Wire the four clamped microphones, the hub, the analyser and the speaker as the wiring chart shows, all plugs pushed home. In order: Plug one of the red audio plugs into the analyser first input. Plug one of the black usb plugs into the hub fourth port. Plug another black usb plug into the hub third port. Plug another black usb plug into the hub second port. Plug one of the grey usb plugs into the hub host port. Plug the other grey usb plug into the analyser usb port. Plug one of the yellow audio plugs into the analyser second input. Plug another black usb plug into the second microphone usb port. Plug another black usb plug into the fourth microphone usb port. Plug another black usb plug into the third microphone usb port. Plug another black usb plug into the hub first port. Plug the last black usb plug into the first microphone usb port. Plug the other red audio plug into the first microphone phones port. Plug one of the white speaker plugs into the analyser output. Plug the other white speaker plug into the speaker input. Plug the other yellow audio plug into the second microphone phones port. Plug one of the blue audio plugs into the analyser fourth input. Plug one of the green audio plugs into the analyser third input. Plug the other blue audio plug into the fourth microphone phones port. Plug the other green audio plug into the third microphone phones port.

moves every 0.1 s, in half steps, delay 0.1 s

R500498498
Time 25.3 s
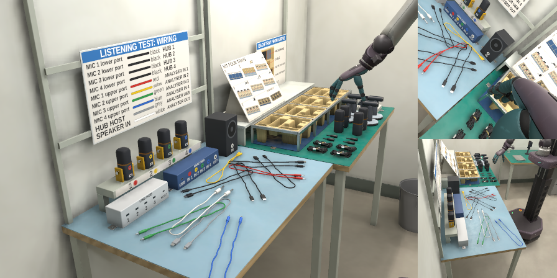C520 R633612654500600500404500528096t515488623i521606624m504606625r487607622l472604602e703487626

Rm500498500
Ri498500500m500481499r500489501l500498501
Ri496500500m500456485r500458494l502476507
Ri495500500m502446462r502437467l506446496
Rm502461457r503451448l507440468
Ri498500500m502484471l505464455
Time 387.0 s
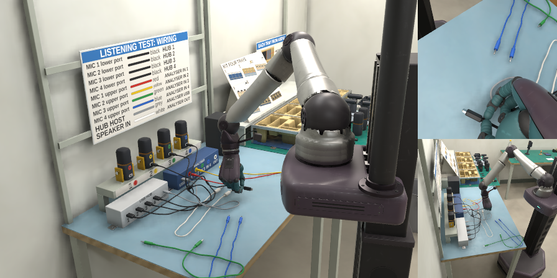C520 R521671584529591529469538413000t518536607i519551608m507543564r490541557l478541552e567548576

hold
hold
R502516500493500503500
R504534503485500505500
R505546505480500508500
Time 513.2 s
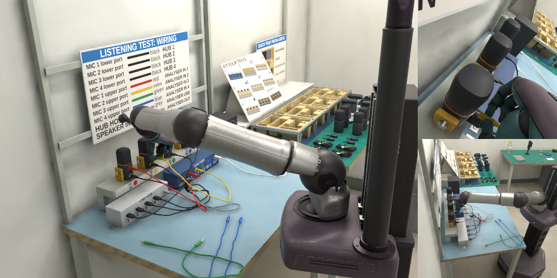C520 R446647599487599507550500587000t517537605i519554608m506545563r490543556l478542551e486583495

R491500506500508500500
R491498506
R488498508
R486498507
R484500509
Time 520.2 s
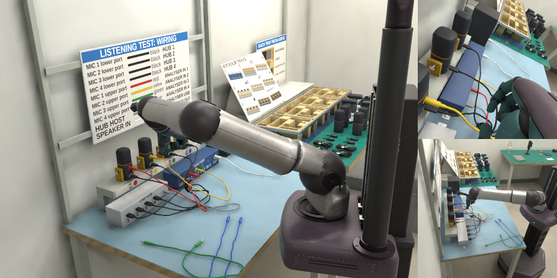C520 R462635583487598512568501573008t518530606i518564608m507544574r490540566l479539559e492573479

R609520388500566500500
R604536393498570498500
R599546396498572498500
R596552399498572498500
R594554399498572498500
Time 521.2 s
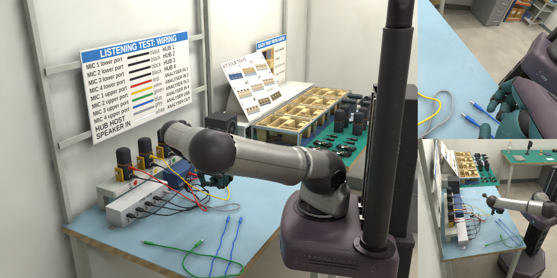C520 R500651543501598518599501489009t518530606i518564608m507544574r490540566l479539559e498580453

R528600475498542500500
R522586480498534500500
R517568485498526500500
R512546490500518500500
R507526495
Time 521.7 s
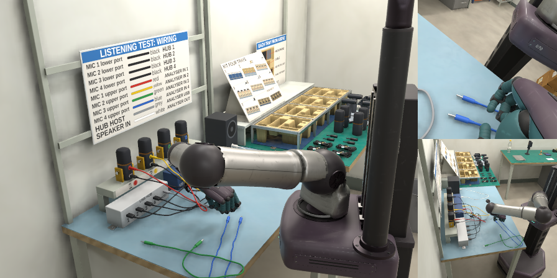C520 R504668538506599516593500463009t518530606i518564608m507544574r490540566l479539559e493590456

hold
hold
hold
hold
R506512511
R510524522
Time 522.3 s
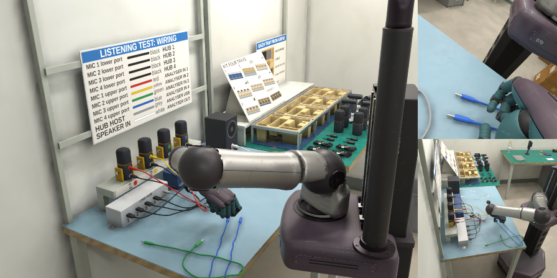C520 R505671538506598516592500461009t518530606i518564608m507544574r490540566l479539559e492591457

R514538531498502500500
R514544533
R511542525e480534527
R509536516
R505526507
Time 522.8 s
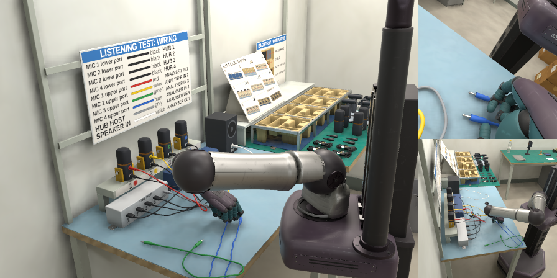C520 R507679543507599515592500460009t518530606i518564608m507544574r490540566l479539559e488597463

hold
R502506502
hold
hold
Rt500505500i500495500
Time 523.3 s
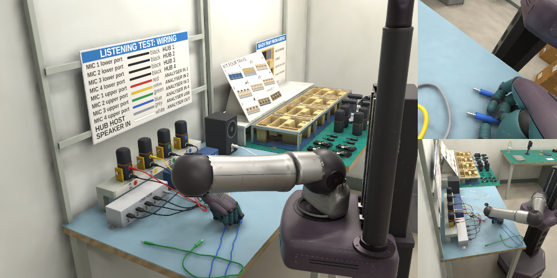C520 R507681544507599515592500460008t518530606i518564608m507544574r490540566l479539559e487598463

hold
Ri501495500
Ri501495500
Rt500501500i501495500
Rt500497500i500497500
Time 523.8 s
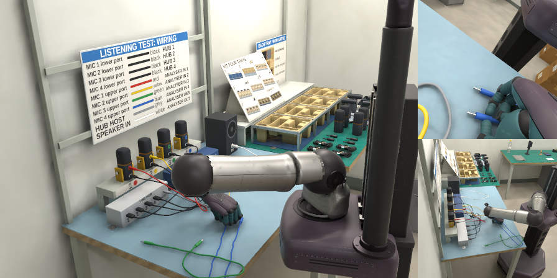C520 R507681544507599515592500460000t518535606i519557608m507544574r490540566l479539559e487598463

Rt501504497i501495497m500500499r500500499l500500499
Rt501512493i502490493m500500497r500500497l500500497
Rt502517490i503487490
Rt501515491m500500497r500500497l501500497
Rt502516491i502485491m500500497r500500497
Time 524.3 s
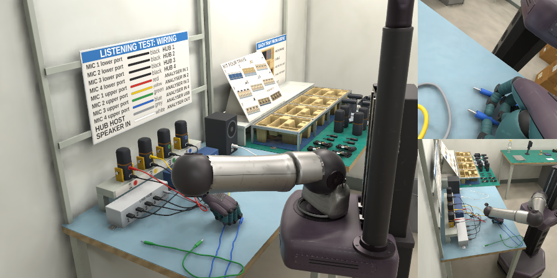C520 R507681544507599515592500460000t518537605i520555607m507544571r490540563l479539557e487598463

R502494500i503485491m500500497r500500497l500500498
R502486500m500500497r500500497l500500498
R502478500m500500497r500500497l500500498
R504466501
R504454503i503485489m500500497r500501498l500501498
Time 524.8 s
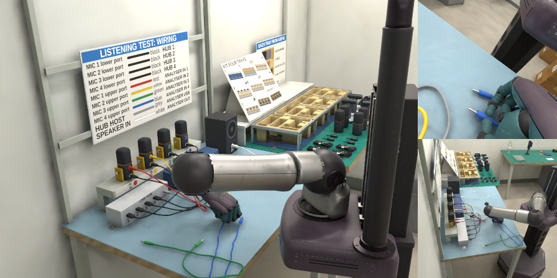C520 R507678543507599515592500460000t519537605i519554608m507544566r491540558l479540553e488596463

R504454503
R502468502
R502484500m500501498r499501499l500501499
hold
hold
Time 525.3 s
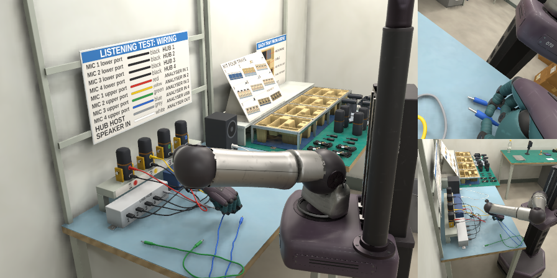C520 R507672544507599515592500460000t519537605i519554608m507545563r490541556l478541551e489593462

Rt501515491r500502499
R503498505
R514496519
R529492539500498500500
R548486563500496500500
R562482584500494500500e480498567
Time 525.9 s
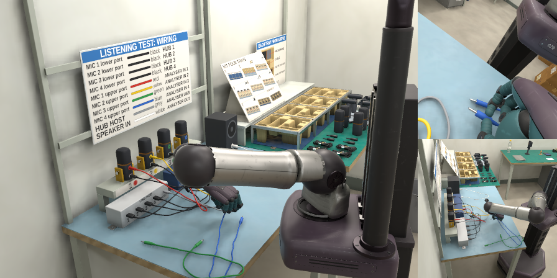C520 R509671547507599515592500460000t519537605i519554608m507545562r490543556l478541551e488593466

R576478608502490500500e477502583
R581478623502482500500e478502598
R580482637502470500500e481500602
R572488646500458500500
R563492652500446498500
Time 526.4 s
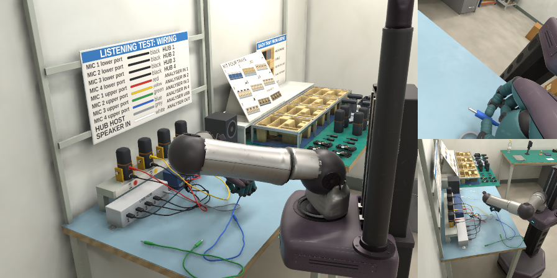C520 R522668567505599516595501469000t519537605i519554608m507545562r490543556l478541551e484592481

R552496654502436498500
R544498654502430498500
R536500652502428500500
R519500645502428500500
R499500633502428500500e527466587
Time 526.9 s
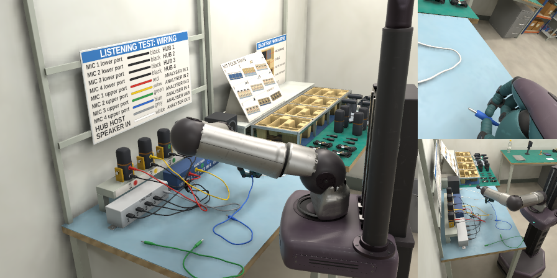C520 R532667598498599516599500510000t519537605i519554608m507545562r490543556l478541551e484589503

R469500618502426500500e528466571
R445500607504426501500e531462559
R419500596504426501500
R405500586504428501500
R394504578502434500500
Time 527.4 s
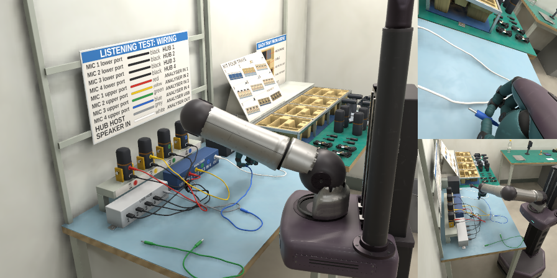C520 R526668622490599513582500557000t519537605i519554608m507545562r490543556l478541551e490581518

R395508572502442502500
R403516564502456502500
R418522552502468502500
R437524538
R454522525
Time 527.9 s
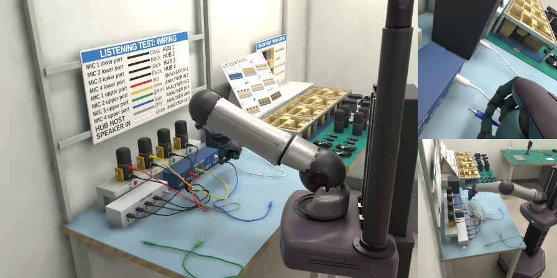C520 R507670636486599509556500583000t519537605i519554608m507545562r490543556l478541551e495579528

R474514515
hold
hold
R498500500
Rt500515492i503484488
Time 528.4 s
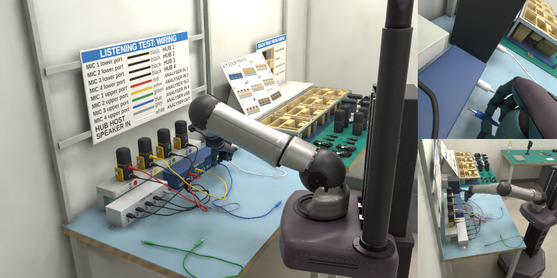C520 R501673640485598509553500585000t519537605i519554608m507545562r490543556l478541551e495583531

R500498498500498500500
R500498498
hold
hold
hold
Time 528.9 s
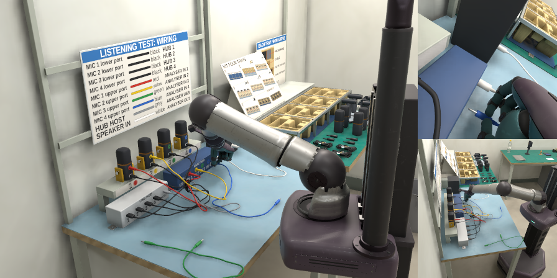C520 R501673640485598509552500585000t518537605i519554608m507545562r490543556l478541551e495583531

hold
hold
hold
hold
hold
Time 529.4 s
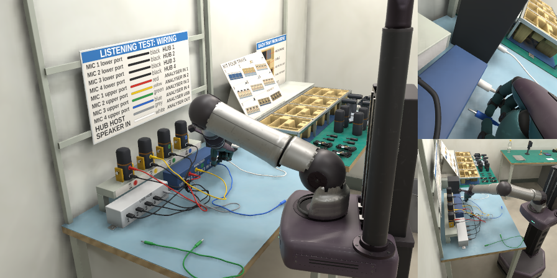C520 R501673640485598509552500585000t518537605i519554608m507545562r490543556l478541551e495583531

hold
hold
hold
hold
hold
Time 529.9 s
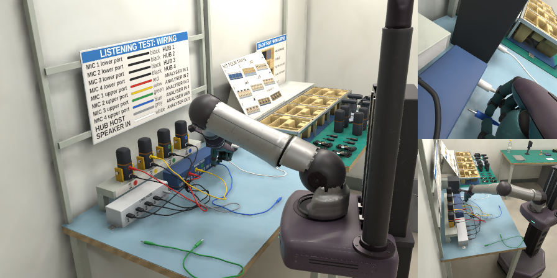C520 R501673640485598509552500585000t518537605i519554608m507545562r490543556l478541551e495583531

hold
hold
hold
hold
hold
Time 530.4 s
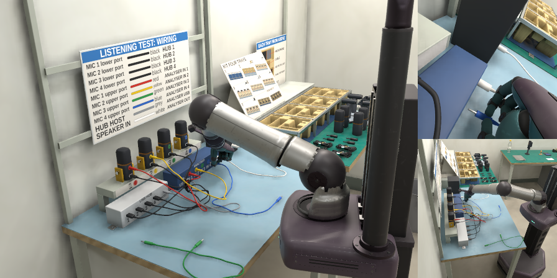C520 R501673640485598509552500585000t518537605i519554608m507545562r490543556l478541551e495583531

hold
R500498500500504500500
R496498499500508500500
R494498501
R494498501
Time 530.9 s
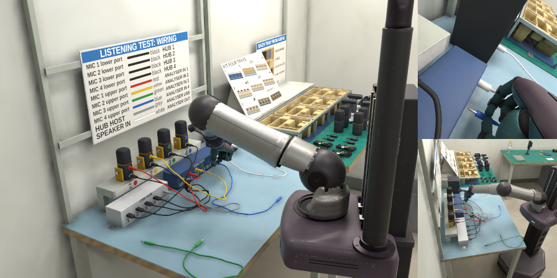C520 R500673640485598509554500584000t518537605i519554608m507545562r490543556l478541551e494584530

R493498505
R493498505
R493498505
R493498505
Rt501513493
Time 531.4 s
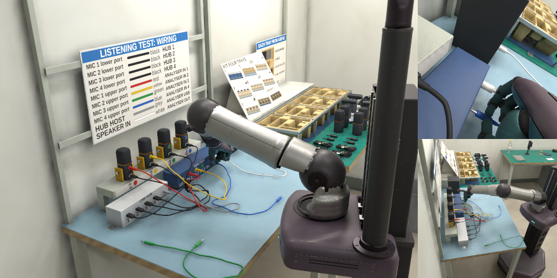C520 R498673640486599509555500584000t518537606i519554608m507545562r490543556l478541551e493586530

Rt501510495i503487491
Rt502512494i503486490
Rt502514492i504484488
Rt502515492
hold
R498498502500504502500
R493498503500508502500
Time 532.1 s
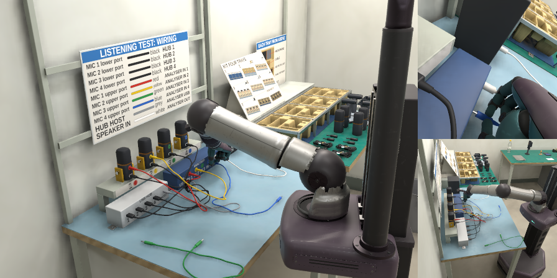C520 R498673641486598509555500584000t517537606i519554608m507545562r490543556l478541551e493586530

R491498504500512500500
R489498506502512500500
R486496507502510500500
R489498506
R486496507
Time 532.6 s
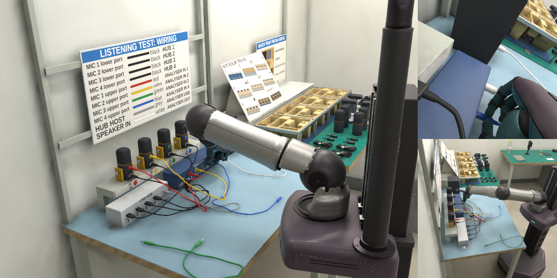C520 R497673641486598511561500579000t516537606i519554608m507545562r490543556l478541551e492589530

R484498509
R484498509
hold
hold
hold
R494498501
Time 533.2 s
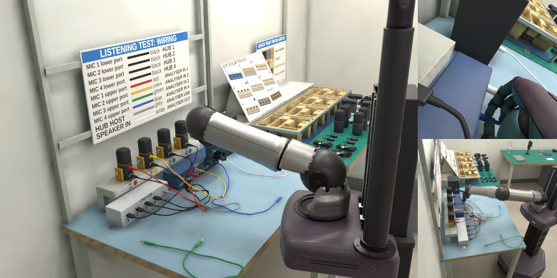C520 R496673642486598511562500579000t514537605i519554608m507545562r490543556l478541551e492591531

R498498498t505511495i503487491
R501498496t502504498i501495497
R500498498500500500500t500499500i500501500
Rt499497500i499503500
Rt499495500i499505500
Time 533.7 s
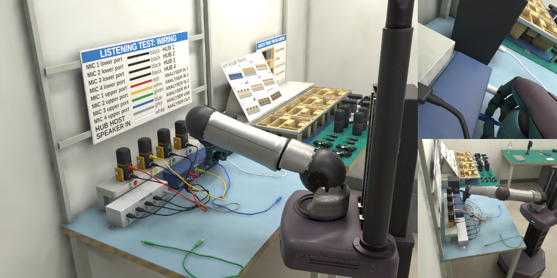C520 R496673642486598511562500579000t514536605i519556608m507545562r490543556l478541551e492590530

Rt502494501i499507500m500499505r500498504l500500503
R502498498t503497501i500505500m500498507r500499503l500499503
Rt503500501i500502500m500499508r500498506l501498506
R503498496m499500506r500499504l500499503
R509498494500494500500m499500504l500500503
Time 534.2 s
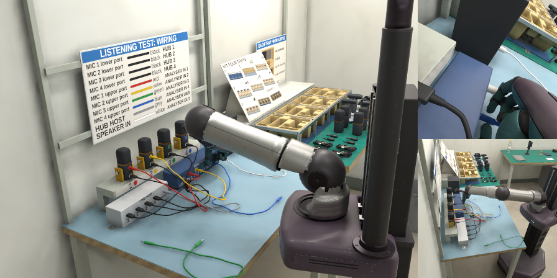C520 R496673642486598511562500579007t517531607i518563608m506543571r490540562l478540556e491590530

R517498487500490500500m500500503r500500502l500500502
R524498482500486500500r500500502
R526500481500486500500r500500502
Rr500500502l501500501
R512500492500494500500r500500502
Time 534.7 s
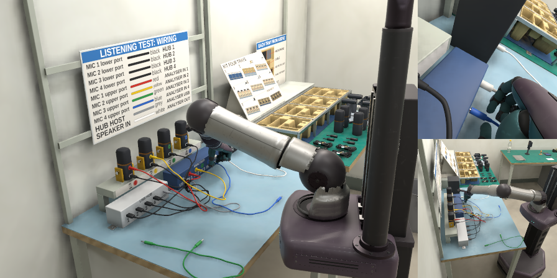C520 R499673639485598510556500583006t517532607i518563608m507543574r490540564l478540558e493586530

hold
Rl500499501
hold
Rt500505500i500495500
hold
Ri501495500
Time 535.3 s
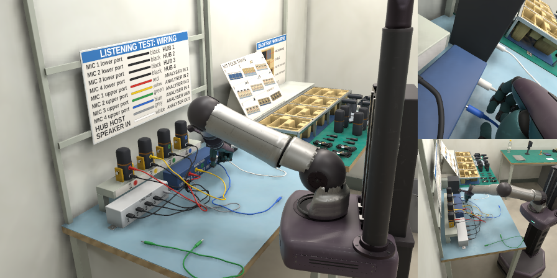C520 R500673639485598510554500584002t517534607i518560608m507543574r490540566l479539560e494584530

Ri501495500
Ri501495500
Rt500501500i500495500
Rt501499499i500499499
Rt501507496i501492495m500500499r500500498l500501498
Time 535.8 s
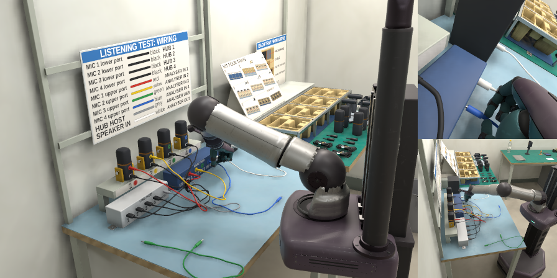C520 R500673639485598510554500584000t517536607i519554609m507543574r490540566l479539560e494584530

Rt502514492i503486491m500500497r500500497l501500497
Rt503518490i504483489r500500497l501500497
R500498500m500500497r500500497l501500497
R496498501m500500497r500500497
R491498504m500500497r500500497l500500498
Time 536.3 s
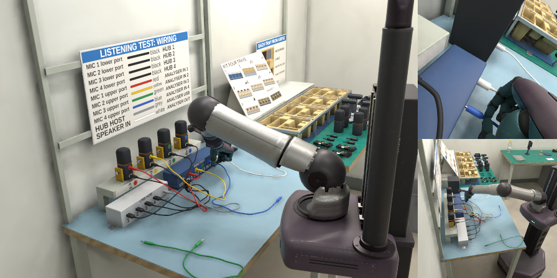C520 R500673639485598510554500584000t518538606i519552607m507543571r490540563l479539556e494584530

R489496506t502515491i503486490m500500497r500500497l500500498
R484496509t502512493i503488492m500500497l500501498
R481496510t501509495i502491494r499501498
R477496512t502508496i502491495m500501499r499502500
hold
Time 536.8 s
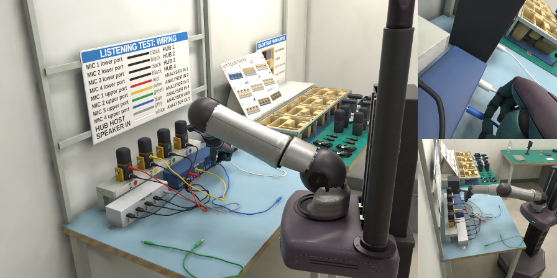C520 R500673640486598509555500584000t516538606i519552608m507543566r490540559l479540553e494585530

Rt503507497i502492496m500500501l500500501
Rt503508496i502492495r500500501
hold
Rt501510495i498491494
hold
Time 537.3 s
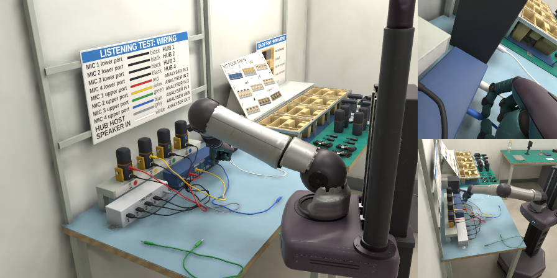C520 R500673640486599509555500583000t519536606i524552609m507544567r490541560l478540554e494586531

Rt501512494i499490493
hold
Rt503512493i502488492r500501499
hold
Rt503513493i503487492m500501499l500501499
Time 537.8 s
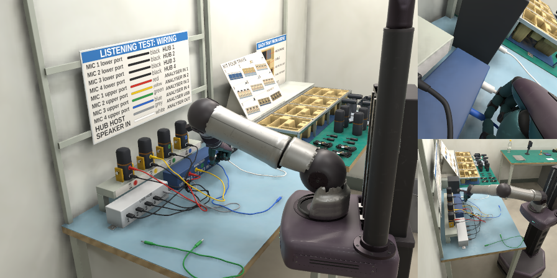C520 R499673640486599509555500584000t516538606i519552608m507544567r490542560l478540554e493586530

hold
Rt503514492i502486491m500500499r500500499
Rt504515491i504486490m500500499l501500499
Rt504516490i504485489r500500499
hold
